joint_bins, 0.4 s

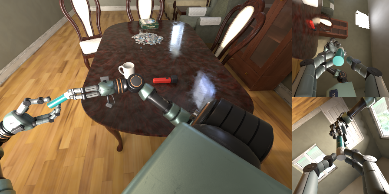R joints 5 30 116 103 -48 -114, 537 -146 250, 52 85 6, -74 42 53, 17, tips 0 -17 145, 12 16 147, -12 18 147. L joints 46 -9 48 98 -101 102, 564 -64 233, -31 -92 23, 16 19 97, 31, tips 0 24 145, 12 -24 147, -12 -23 147. Torso joints 598. Camera 106 -61 599, 45 -51 -73, -75 -66 0

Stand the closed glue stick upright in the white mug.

126 149 129 142 136 131 3 128 129 128 128 127 127 128 128 128 132 135 120 131 124 124 121 128 136 128 128 120 128 128 120 128 128
